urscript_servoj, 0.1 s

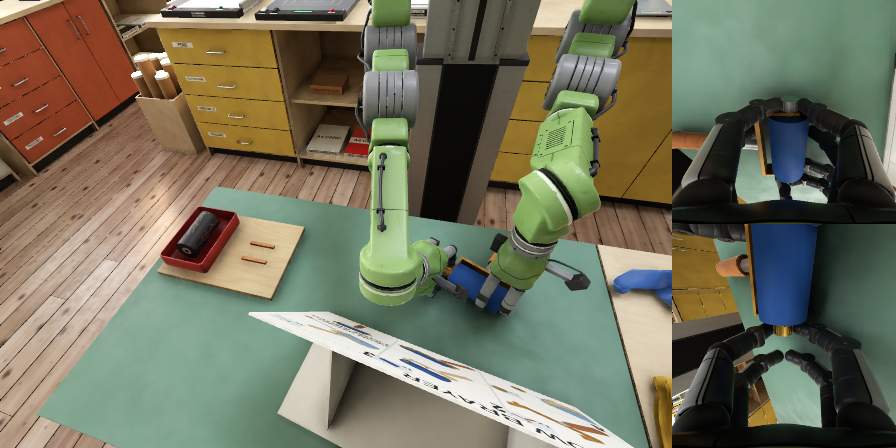R joints -6 24 48 5 89 -149 98, 457 -48 27, -60 36 -71, 64 -32 -70, 18, tips 18 -17 147, 18 17 146, -18 8 144, -18 -8 144. L joints -17 -10 81 25 141 117 -55, 511 65 34, 0 0 -100, 85 -53 0, 15, tips 18 22 146, 18 -9 146, -18 -39 146, -18 36 146. Torso joints 672. Base. Camera 884 -123 603, -65 -20 -73, -21 97 -8
servoj([-0.1119, 0.4188, 0.8449, 0.0914, 1.5491, -2.6023, 1.7124]) # right
rq_move(218) # right
set_thumb([0.018, -0.017, 0.147]) # right
set_index([0.018, 0.017, 0.146]) # right
set_middle([-0.018, 0.008, 0.144]) # right
set_ring([-0.018, -0.008, 0.144]) # right
servoj([-0.3000, -0.1810, 1.4215, 0.4299, 2.4522, 2.0487, -0.9517]) # left
rq_move(225) # left
set_thumb([0.018, 0.022, 0.146]) # left
set_index([0.018, -0.009, 0.146]) # left
set_middle([-0.018, -0.039, 0.146]) # left
set_ring([-0.018, 0.036, 0.146]) # left
set_torso([0.672])
set_base([0.000, 0.000, 0.0000])

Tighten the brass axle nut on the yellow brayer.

servoj([-0.1679, 0.1224, 1.1210, 0.2869, 1.3929, -2.5379, 1.7337]) # right
rq_move(213) # right
set_thumb([0.018, -0.019, 0.146]) # right
set_index([0.018, 0.019, 0.146]) # right
set_middle([-0.018, 0.010, 0.144]) # right
set_ring([-0.018, -0.010, 0.144]) # right
servoj([-0.3008, -0.1823, 1.4223, 0.4286, 2.4514, 2.0493, -0.9566]) # left
rq_move(254) # left
set_thumb([0.018, 0.009, 0.142]) # left
set_index([0.019, 0.011, 0.136]) # left
set_middle([-0.017, -0.020, 0.143]) # left
set_ring([-0.017, 0.015, 0.142]) # left
set_base([0.000, 0.000, 0.0001])
